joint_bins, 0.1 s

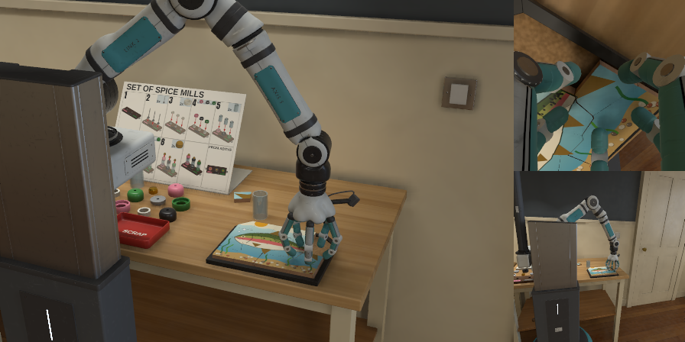R joints 79 43 105 1 32 123, 160 -505 46, 0 1 -100, -93 37 0, 65, tips 0 -40 146, 38 -12 147, 24 34 147, -23 32 147, -38 -12 147. Torso joints 783. Base. Camera -1039 -856 781, 85 34 -40, 37 -93 -1

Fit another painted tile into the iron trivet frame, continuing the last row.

124 123 134 127 127 114 105 128 128 128 128 128 128 128 128 128 128 128 128 128 128 128 128 128 128 128
